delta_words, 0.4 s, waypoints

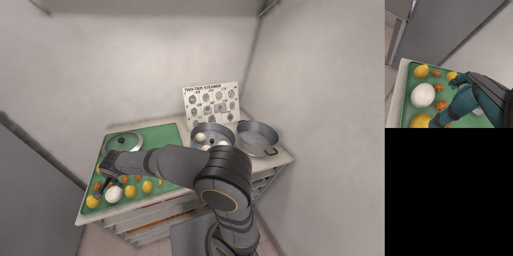R -318 505 258, 1 100 0, -87 1 50, 78, tips 12 -6 104, 17 85 105, 4 84 105. Base. Camera 618, 0 65 76, 100 0 0

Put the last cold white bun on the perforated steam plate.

R left 32 down 21 near 13 ccw 5 close 1t500501500i500499500m500500500 B500500500
